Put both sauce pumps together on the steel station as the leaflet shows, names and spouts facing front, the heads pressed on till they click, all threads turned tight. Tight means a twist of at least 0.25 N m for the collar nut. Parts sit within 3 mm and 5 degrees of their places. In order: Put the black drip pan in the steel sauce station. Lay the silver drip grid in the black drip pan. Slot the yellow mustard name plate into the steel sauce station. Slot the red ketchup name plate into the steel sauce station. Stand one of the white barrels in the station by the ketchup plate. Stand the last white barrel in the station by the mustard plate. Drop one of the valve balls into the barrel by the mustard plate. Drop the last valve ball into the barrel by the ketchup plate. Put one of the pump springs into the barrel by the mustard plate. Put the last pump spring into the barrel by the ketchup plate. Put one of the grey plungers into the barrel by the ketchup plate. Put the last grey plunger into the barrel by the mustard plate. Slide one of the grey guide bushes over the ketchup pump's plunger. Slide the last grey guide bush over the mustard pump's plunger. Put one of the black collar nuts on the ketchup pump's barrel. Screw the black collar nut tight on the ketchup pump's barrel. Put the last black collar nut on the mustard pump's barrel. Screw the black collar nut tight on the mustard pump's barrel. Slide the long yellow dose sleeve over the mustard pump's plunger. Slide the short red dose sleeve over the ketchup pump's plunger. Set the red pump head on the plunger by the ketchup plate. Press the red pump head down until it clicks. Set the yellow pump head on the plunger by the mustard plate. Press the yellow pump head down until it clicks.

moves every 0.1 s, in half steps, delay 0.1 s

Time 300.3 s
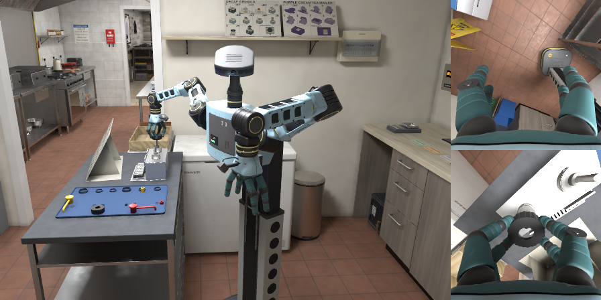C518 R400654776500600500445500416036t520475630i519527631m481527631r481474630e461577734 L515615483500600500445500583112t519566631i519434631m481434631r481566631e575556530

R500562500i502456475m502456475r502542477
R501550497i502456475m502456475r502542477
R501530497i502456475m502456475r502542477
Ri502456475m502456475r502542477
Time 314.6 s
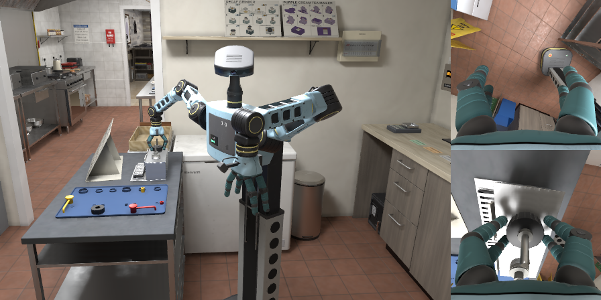C518 R400672776501600500595499532055t519464631i519535631m481536631r481464631e451579732 L515615483500600500445500583112t519566631i519434631m481434631r481566631e575556530

R502498499500360500500
R503498501500360500500
R502498499500360500500
R502500499500360500500
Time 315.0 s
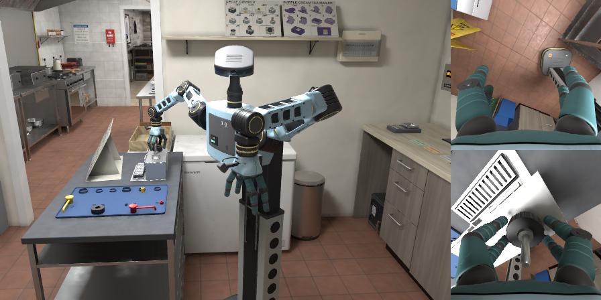C518 R400672776501600500544500590055t518464631i519535631m481536631r481464631e453581734 L515615483500600500445500583112t519566631i519434631m481434631r481566631e575556530

R502500499500360500500
R502500499500360500500
R500498500500360500500
R502498499500360500500
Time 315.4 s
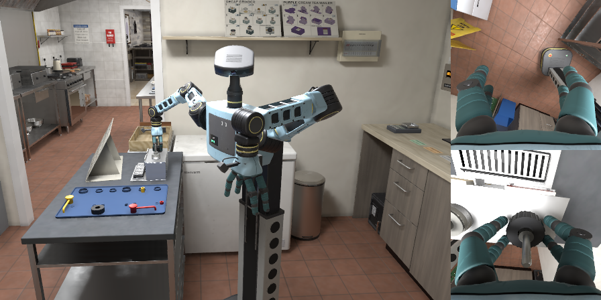C518 R400672776500600500467500595055t518464631i519535631m481536631r481464631e456583735 L515615483500600500445500583112t519566631i519434631m481434631r481566631e575556530

R502498499500360500500
R502500499500360500500
R502500499499360498500
R502500499499360498500
